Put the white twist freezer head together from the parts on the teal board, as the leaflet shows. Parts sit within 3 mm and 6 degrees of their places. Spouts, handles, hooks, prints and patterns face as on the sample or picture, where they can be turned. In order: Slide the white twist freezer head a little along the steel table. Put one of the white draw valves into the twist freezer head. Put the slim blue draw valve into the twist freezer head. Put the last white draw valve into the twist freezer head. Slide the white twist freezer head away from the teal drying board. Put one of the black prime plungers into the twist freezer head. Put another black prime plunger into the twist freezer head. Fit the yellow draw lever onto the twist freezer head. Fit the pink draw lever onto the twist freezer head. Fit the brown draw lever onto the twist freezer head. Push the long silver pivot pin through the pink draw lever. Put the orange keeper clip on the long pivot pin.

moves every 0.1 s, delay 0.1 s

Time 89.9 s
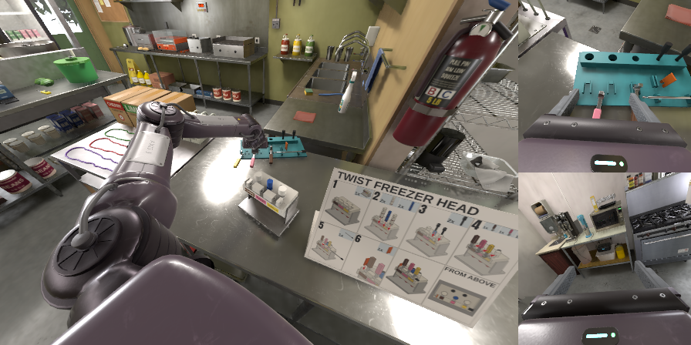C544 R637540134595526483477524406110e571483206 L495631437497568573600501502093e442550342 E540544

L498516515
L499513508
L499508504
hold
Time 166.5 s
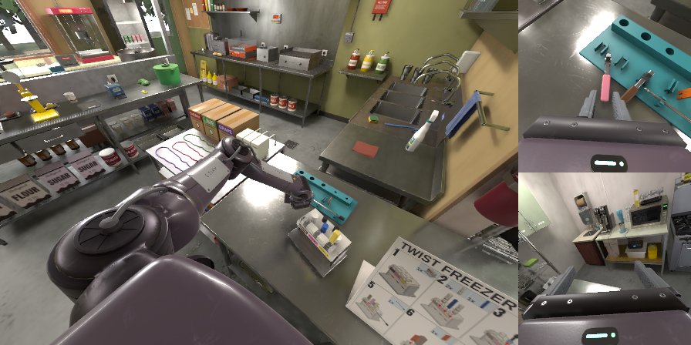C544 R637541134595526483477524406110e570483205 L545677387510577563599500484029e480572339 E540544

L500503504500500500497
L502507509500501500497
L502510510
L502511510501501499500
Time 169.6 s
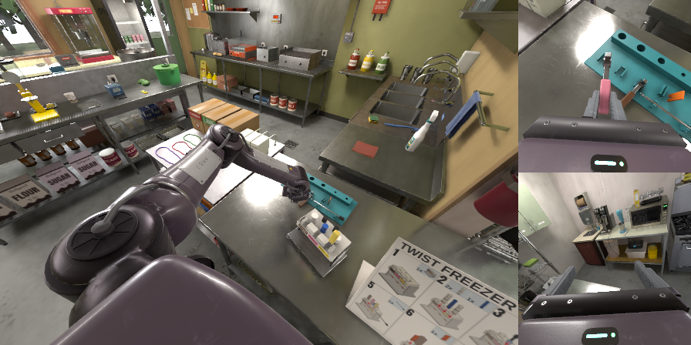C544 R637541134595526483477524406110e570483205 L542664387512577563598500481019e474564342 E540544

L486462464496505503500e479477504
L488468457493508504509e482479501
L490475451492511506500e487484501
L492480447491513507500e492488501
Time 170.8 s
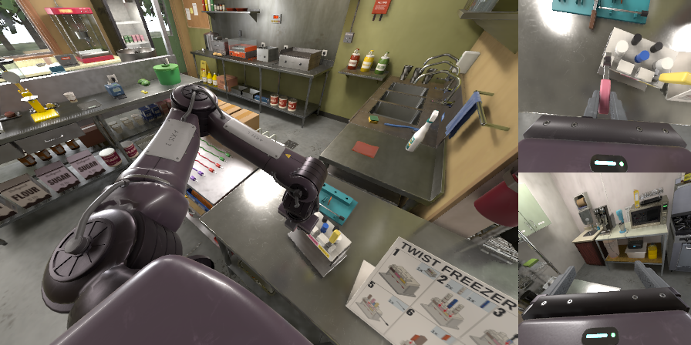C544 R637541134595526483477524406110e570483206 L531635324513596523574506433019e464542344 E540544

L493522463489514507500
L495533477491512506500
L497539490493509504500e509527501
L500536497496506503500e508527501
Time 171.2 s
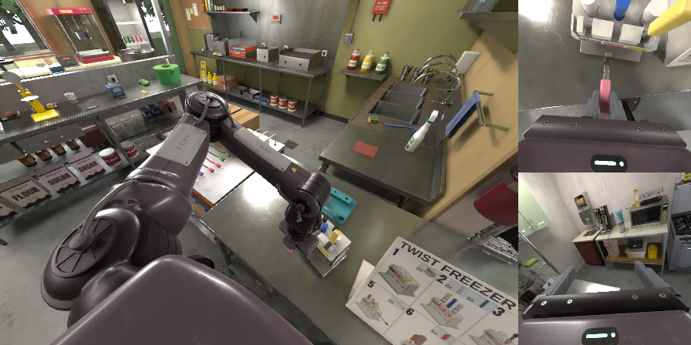C544 R637541134595526483477524406110e570483206 L530646311506600507560502420019e469545344 E540544

L502528501497504502500e507519500
L505518503e506510500
L505510503e505506499
L503503502e504501499
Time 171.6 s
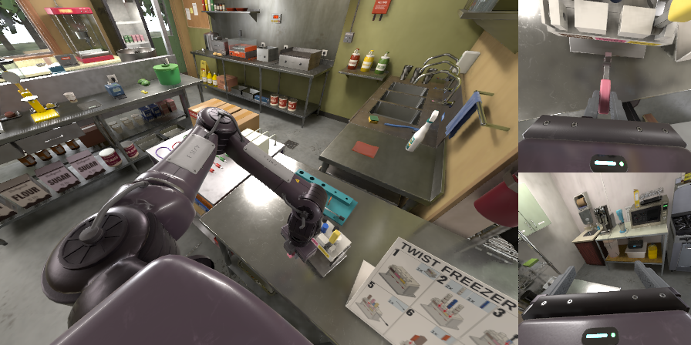C544 R637541134595526483477524406110e570483205 L531657311504600503555500417019e472554343 E540544

hold
hold
hold
L504499503
L509497506500501499500
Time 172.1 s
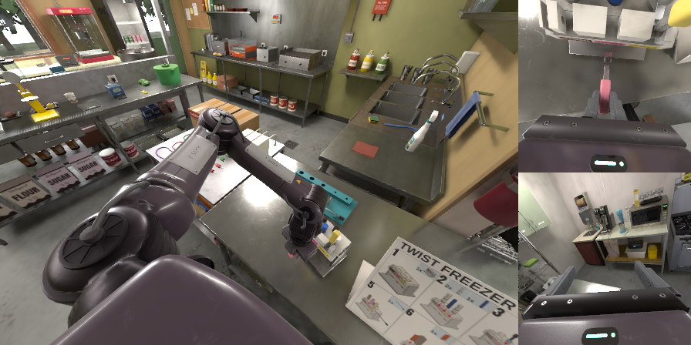C544 R637541134595526483477524406110e570483205 L532658312504600503556500417019e474554343 E540544

L508492505502501497500
L505487503503500495500
L503486503504499494509
L503488503504500494500
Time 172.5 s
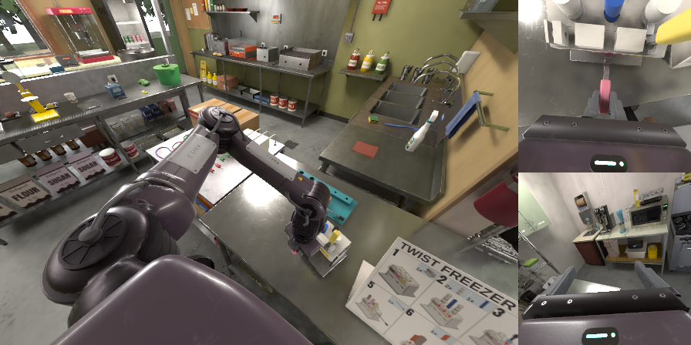C544 R637541134595526483477524406110e570483205 L535655313507600505555500416019e473553343 E540544

L502491502503500495500
L503493502503500495500
L503494503504500494500
L503493503504500494500
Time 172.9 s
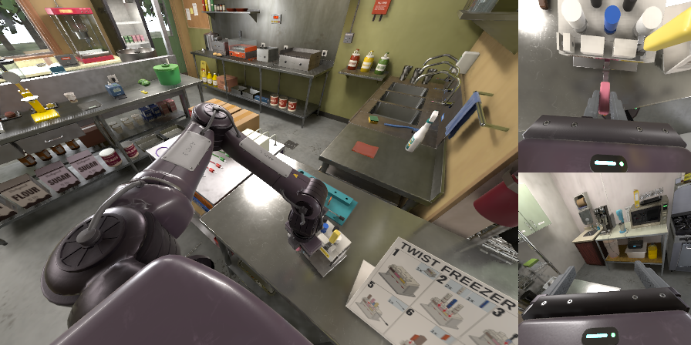C544 R637541134595526483477524406110e571483206 L537651315516598511555500417019e469551344 E540544

L502493502504500494500
L501494501503500495500
L501495501503500495500
L502495501504500494500
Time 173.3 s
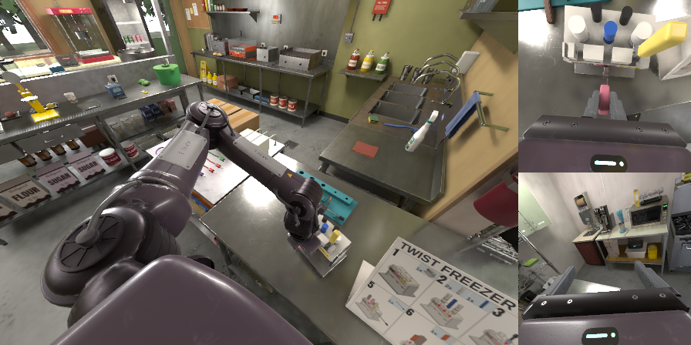C544 R637541134595526483477524406110e570483205 L538649316523596515555500417019e467551344 E540544

L502495502504500494500
L502495502503500495500
L502495502503500495500
L502495502504500495500
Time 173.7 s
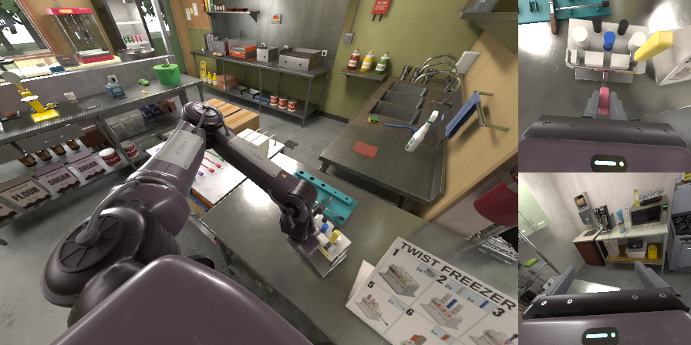C544 R637541134595526483477524406110e571483205 L540647317530593520555500417019e465551344 E540544

L502496502504500494500
L502496501503500494500
L502496502503500495500
L502496502504500495500
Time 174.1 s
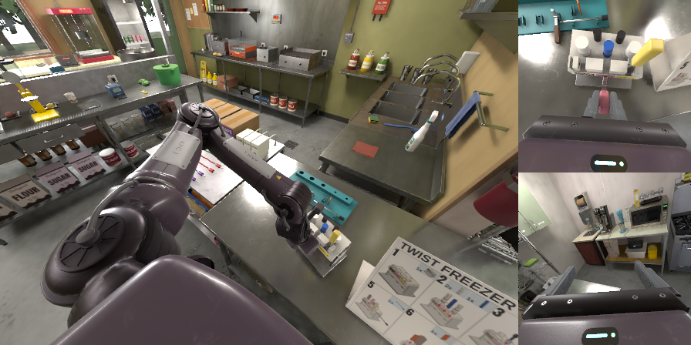C544 R637541134595526483477524406110e571483205 L541645318539589525555500417019e461552344 E540544

L502496502504500494500
L502496501504500494500
L503496501504500494500
L503496502503500494500
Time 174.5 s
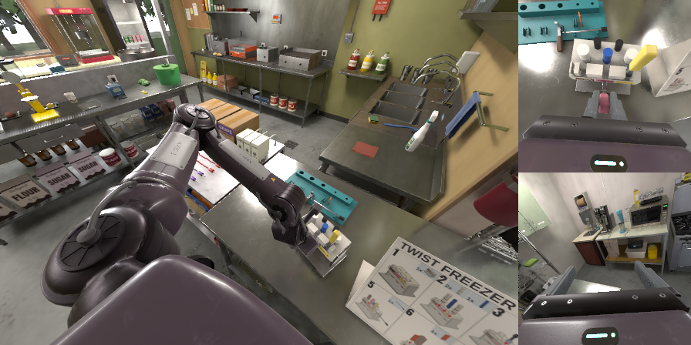C544 R637541134595526483477524406110e571483205 L542644318544585530555500417019e459552345 E540544

L502496502503500494500e494498500
L502497502503500495500e496498500
L503496501504500495500
L502496501504500495500
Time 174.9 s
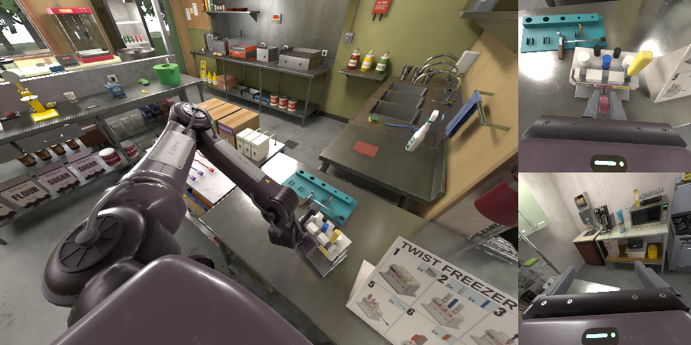C544 R637541134595526483477524406110e571483206 L544642320552579534555500417019e457552344 E540544

L502497501504500494500
L502497502503500494500
L502497502503500494500e492502500
L502497502504500495500e494505498
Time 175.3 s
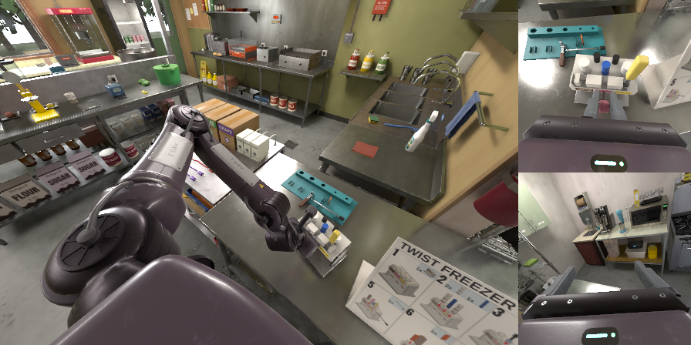C544 R637541134595526483477524406110e571483206 L545641320558572538555500417019e454553344 E540544

L501497501503500496500
L501497501502500496500e496501500
hold
L500499499501500499500
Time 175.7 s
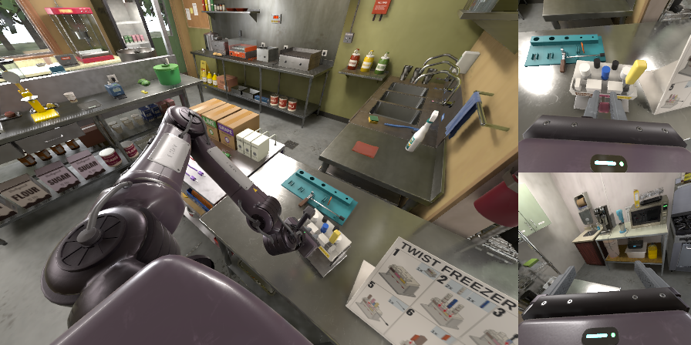C544 R637541134595526483477524406110e571483206 L546640321561568541555500417019e452554344 E540544

hold
hold
hold
hold
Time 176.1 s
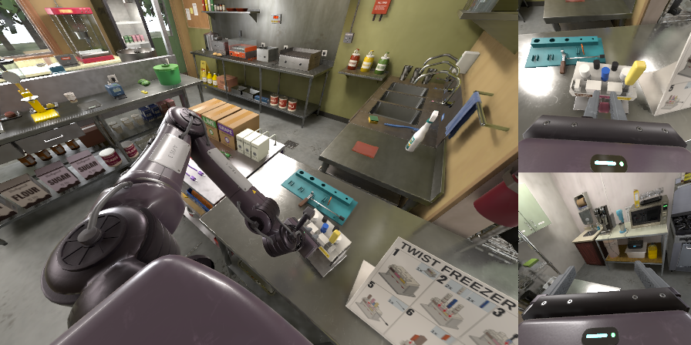C544 R637541134595526483477524406110e570483206 L546640321562567541555500417019e452554344 E540544

L498495499
L497490498499500502500
L499487499497500504500
L502487502496500505500
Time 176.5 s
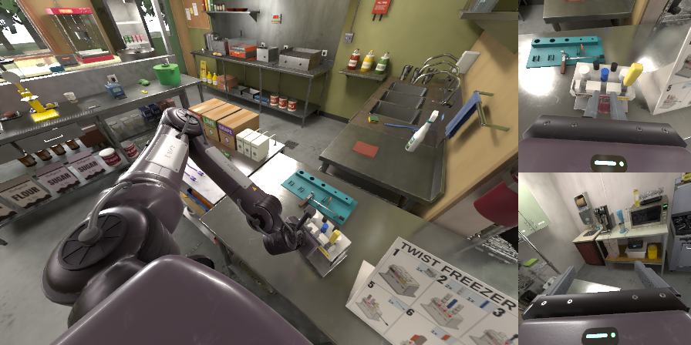C544 R637541134595526483477524406110e571483206 L546637320560570540555500417019e450555344 E540544

L504486504496500506500
L504485504496500507500
L505485505496500507500
L506485505496500506500
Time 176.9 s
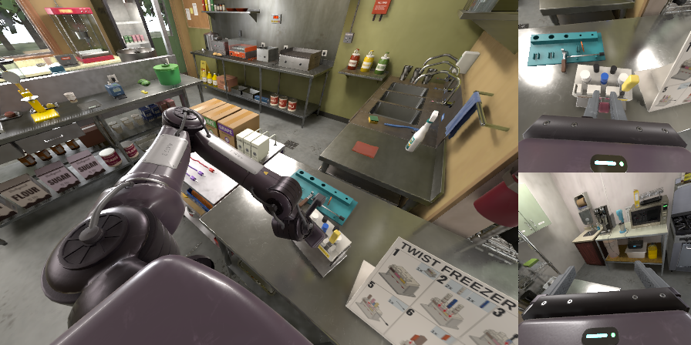C544 R637541134595526483477524406110e571483206 L548632322554576535555500416019e453554344 E540544

L507485506498500504500
L509486506
L510491507
L510495507
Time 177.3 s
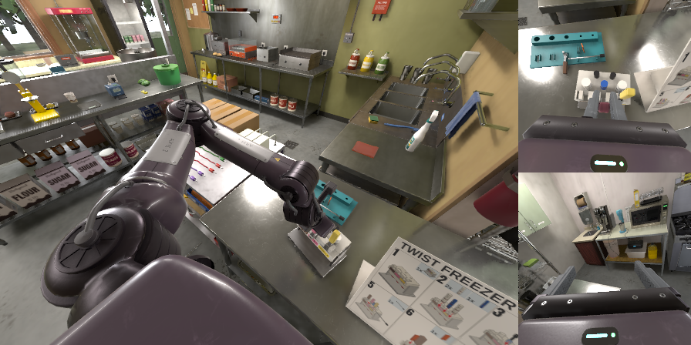C544 R637541134595526483477524406110e570483206 L553626325550580533555500416019e459549344 E540544

L509498507
L507499505
L503500502
hold
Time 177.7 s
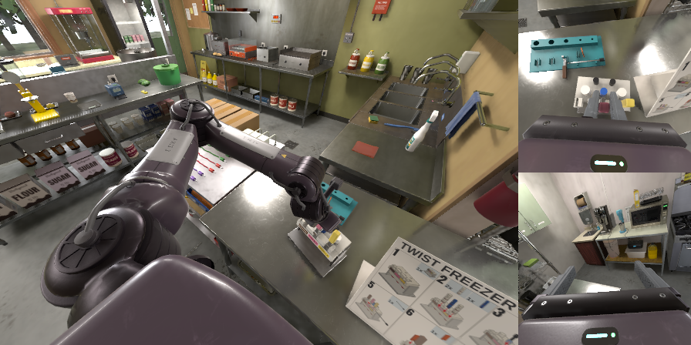C544 R637541134595526483477524406110e570483205 L556625328550580533555500416019e460549344 E540544

hold
hold
hold
L499504500
